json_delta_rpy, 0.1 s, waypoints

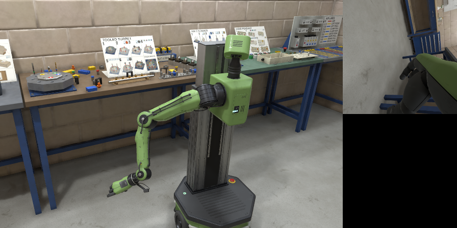R -23 -641 429, -61 -22 -76, 25 -97 9, 45, tips 15 6 124, 15 87 125, 6 44 74, -10 40 66. Base. Camera 1221 -846 1472, -84 36 -41, 38 92 3

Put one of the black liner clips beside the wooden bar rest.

{"arm": {"position": {"x": 0.0, "y": -0.1, "z": -0.8}, "rotation": {"roll": 0.0, "pitch": 0.1, "yaw": 0.3}, "grip": 0.47, "thumb": {"thumb_x": 0.0, "thumb_y": 0.1, "thumb_z": 0.0}, "index": {"index_x": 0.0, "index_y": 0.2, "index_z": 0.0}, "middle": {"middle_x": -0.1, "middle_y": -0.4, "middle_z": 0.2}, "ring": {"ring_x": 0.0, "ring_y": 0.2, "ring_z": -0.4}}}
